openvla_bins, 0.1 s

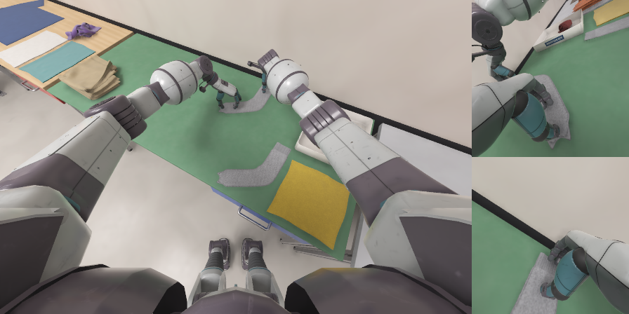R 193 -439 996, 0 46 89, 50 -77 40, 56, tips 21 20 153, 30 96 154, 6 96 154. L -42 -297 928, 0 46 89, -100 7 -3, 50, tips 21 -23 153, 30 -93 155, 6 -93 154. Base. Head 0 63. Camera 1514, 0 -45 -89

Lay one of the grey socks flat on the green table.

128 128 129 128 128 128 120 128 128 128 128 128 128 128 128 128 128 128 128 128 128 128 107 128 128 128 128 128 128 128 128 128 128 128 128 128 128
